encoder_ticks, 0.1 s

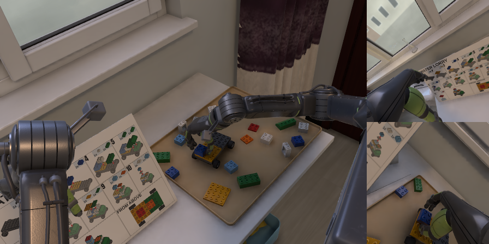R joints 41 43 -46 110 31 -81 50, 513 -206 64, -1 1 -100, 100 -5 -1, 42, tips 15 18 124, 24 75 126, 6 76 125, -10 41 58, -22 40 52. L joints 95 48 -59 97 70 -98 42, 532 249 366, 0 0 -100, -100 0 0, 96, tips 15 12 123, 21 -106 124, 4 -106 125, -13 -107 122, -28 -104 102. Torso joints 372. Base. Camera 116 385 835, 45 -59 -67, -84 -53 -9
2511,2533,1519,3297,2400,1122,2622,42,15,18,124,24,75,126,6,76,125,-10,41,58,-22,40,52,3127,2597,1372,3155,2844,936,2527,96,15,12,123,21,-106,124,4,-106,125,-13,-107,122,-28,-104,102,372,0,0,2048

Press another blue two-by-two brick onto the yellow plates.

2536,2514,1521,3297,2404,1089,2626,46,15,16,124,24,77,126,6,78,125,-10,40,64,-21,40,58,3127,2597,1372,3155,2844,937,2526,96,15,12,123,21,-106,124,4,-106,125,-13,-107,122,-28,-104,102,372,0,0,2048
